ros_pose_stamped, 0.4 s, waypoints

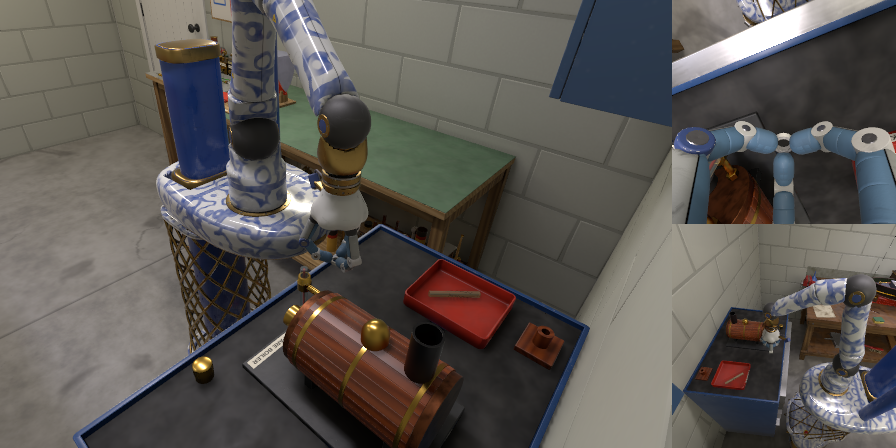R 411 -116 91, 0 0 -100, 77 64 0, 12, tips 0 -15 132, 12 7 132, -12 7 132. Base. Camera 745 -538 540, -52 64 -57, 76 65 5
pose: {position: {x: 0.4111, y: -0.1160, z: 0.0910}, orientation: {x: 0.426, y: 0.905, z: 0.002, w: 0.001}}
gripper: {position: 0.0122}
thumb: {thumb_x: 0.0000, thumb_y: -0.0147, thumb_z: 0.1321}
index: {index_x: 0.0122, index_y: 0.0072, index_z: 0.1317}
middle: {middle_x: -0.0118, middle_y: 0.0066, middle_z: 0.1321}
base: {forward: 0.0000, left: 0.0000, turn_left: 0.000}

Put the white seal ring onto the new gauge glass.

pose: {position: {x: 0.4238, y: -0.1889, z: 0.1535}, orientation: {x: 0.491, y: 0.871, z: 0.002, w: -0.002}}
gripper: {position: 0.0000}
thumb: {thumb_x: 0.0000, thumb_y: -0.0103, thumb_z: 0.1294}
index: {index_x: 0.0057, index_y: 0.0028, index_z: 0.1272}
middle: {middle_x: -0.0053, middle_y: 0.0027, middle_z: 0.1275}
base: {forward: -0.0002, left: 0.0000, turn_left: 0.000}
